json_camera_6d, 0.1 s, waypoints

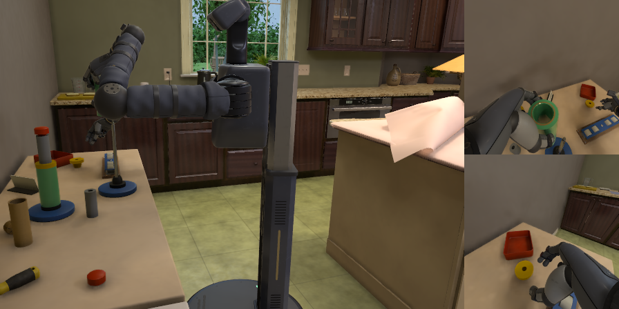R -658 -63 1722, -45 89 -4, -54 -24 81, 49, tips 15 15 124, 24 78 126, 7 79 125, -10 40 66, -22 39 59. L -450 -245 1294, -16 68 72, 96 -7 28, 54, tips 15 -12 124, 24 -81 125, 6 -81 125, -11 -43 55, -22 -42 51. Base. Camera 546, 2 -96 -27
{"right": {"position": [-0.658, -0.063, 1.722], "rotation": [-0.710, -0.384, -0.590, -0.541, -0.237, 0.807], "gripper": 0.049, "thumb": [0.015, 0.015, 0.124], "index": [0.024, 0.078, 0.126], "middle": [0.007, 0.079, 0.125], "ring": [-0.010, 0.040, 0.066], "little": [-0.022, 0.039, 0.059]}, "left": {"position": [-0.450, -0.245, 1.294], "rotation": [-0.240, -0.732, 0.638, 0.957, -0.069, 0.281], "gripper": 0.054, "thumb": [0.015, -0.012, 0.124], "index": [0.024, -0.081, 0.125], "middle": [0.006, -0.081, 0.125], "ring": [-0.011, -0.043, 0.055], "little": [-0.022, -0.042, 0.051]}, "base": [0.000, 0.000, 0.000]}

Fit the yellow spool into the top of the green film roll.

{"right": {"position": [-0.696, -0.038, 1.745], "rotation": [-0.739, -0.404, -0.539, -0.481, -0.243, 0.842], "gripper": 0.049, "thumb": [0.015, 0.015, 0.124], "index": [0.024, 0.078, 0.126], "middle": [0.007, 0.079, 0.125], "ring": [-0.010, 0.040, 0.066], "little": [-0.021, 0.039, 0.059]}, "left": {"position": [-0.448, -0.255, 1.352], "rotation": [-0.212, -0.733, 0.646, 0.965, -0.053, 0.257], "gripper": 0.040, "thumb": [0.017, -0.034, 0.120], "index": [0.023, -0.068, 0.123], "middle": [0.006, -0.071, 0.123], "ring": [-0.011, -0.044, 0.055], "little": [-0.022, -0.042, 0.051]}, "base": [0.000, 0.000, 0.000]}
